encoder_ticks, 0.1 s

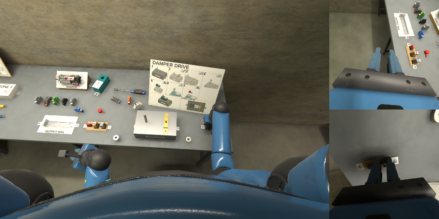R joints 11 1 92 0 -92 -5, 436 -286 28, 0 0 -100, 10 99 0, 17. L joints 0 -38 138 -47 -82 -111, 260 376 204, 26 72 -64, 94 -34 -1, 22. Torso joints 833. Base. Camera 96 -3 881, 49 -2 -87, -4 -100 0
2175,2060,3090,2049,996,1989,17,2047,1610,3623,1514,1116,789,22,833,0,0,2048

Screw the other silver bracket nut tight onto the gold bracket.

2175,2060,3088,2049,997,1989,0,2046,1610,3623,1514,1116,789,22,832,0,0,2048
